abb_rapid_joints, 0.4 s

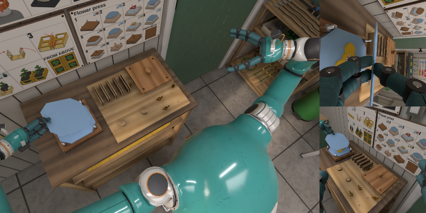R joints 48 86 63 137 -61 81 -68, 317 -217 390, 66 67 -34, 74 -65 15, 126, tips 0 -75 146, 12 74 147, -12 74 147. L joints 120 116 -106 84 -9 69 -105, 501 442 162, 41 -78 -47, 3 -50 86, 0, tips 0 7 144, 12 -6 146, -12 -6 146. Torso joints 350. Base. Camera 83 292 892, 32 -31 -89, -54 -84 10
T_ROB_R: MoveAbsJ [48.1,85.6,63.2,136.9,-61.3,81.0,-68.2], vmax, fine, tool0;
T_ROB_R: g_MoveTo 126.1;
T_ROB_R: Set_thumb [0.0,-74.9,145.6];
T_ROB_R: Set_index [11.5,73.6,146.7];
T_ROB_R: Set_middle [-11.5,73.6,146.7];
T_ROB_L: MoveAbsJ [120.3,115.8,-106.2,84.2,-9.1,68.7,-104.9], vmax, fine, tool0;
T_ROB_L: g_MoveTo 0.0;
T_ROB_L: Set_thumb [0.0,7.1,144.1];
T_ROB_L: Set_index [11.5,-6.0,145.6];
T_ROB_L: Set_middle [-11.5,-5.6,146.0];
Set_torso [350.2];
Set_base [0.0,0.0,0.0];

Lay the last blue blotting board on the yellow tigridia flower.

T_ROB_L: MoveAbsJ [115.4,111.0,-112.4,78.6,2.5,71.5,-115.8], vmax, fine, tool0;
T_ROB_L: Set_thumb [0.0,-15.2,131.7];
T_ROB_L: Set_index [11.5,11.0,136.8];
T_ROB_L: Set_middle [-11.5,13.2,136.2];
Set_base [-0.2,0.1,0.0];
